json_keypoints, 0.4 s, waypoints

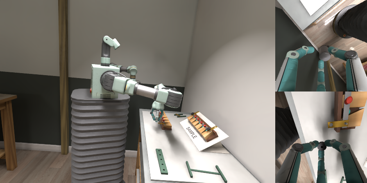R 417 -124 103, 0 0 -100, 59 -81 0, 19, tips 0 -16 146, 16 10 146, -15 9 146. L 355 384 197, 0 0 -100, -39 -92 0, 44, tips 0 30 147, 26 -15 147, -26 -15 147. Base. Camera -103 -1101 547, 33 92 -21, 95 -31 9
{"right": {"points": [417.5, -123.9, 223.4, 405.6, -108.0, 103.4, 428.5, -139.2, 103.3], "thumb": [0.0, -15.6, 145.9], "index": [16.5, 9.6, 146.0], "middle": [-14.8, 9.1, 145.6]}, "left": {"points": [355.3, 384.3, 317.0, 343.1, 354.6, 197.0, 367.9, 413.8, 197.0], "thumb": [0.0, 30.1, 146.8], "index": [25.9, -15.3, 147.1], "middle": [-25.8, -15.3, 146.9]}, "base": [0.0, 0.0, 0.000]}

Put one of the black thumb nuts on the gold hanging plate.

{"right": {"points": [417.8, -124.6, 223.1, 410.3, -114.6, 103.2, 424.5, -134.0, 103.1], "thumb": [0.0, -4.3, 140.2], "index": [1.2, 0.8, 137.5], "middle": [-0.6, 2.1, 138.1]}, "left": {"points": [355.6, 383.4, 317.2, 343.4, 353.9, 197.1, 368.2, 412.9, 197.2], "thumb": [0.0, 29.5, 146.8], "index": [26.0, -15.4, 147.0], "middle": [-25.8, -15.4, 146.9]}, "base": [11.9, 35.6, -0.247]}
